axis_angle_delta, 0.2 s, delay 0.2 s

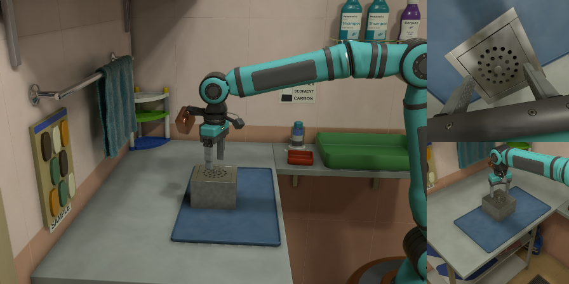R 735 -22 134, 0 0 -100, 32 95 0, 77. Camera 642 1144 607, 8 -94 -33, -100 -8 0

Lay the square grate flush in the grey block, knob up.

position: 0.0 0.0 8.2
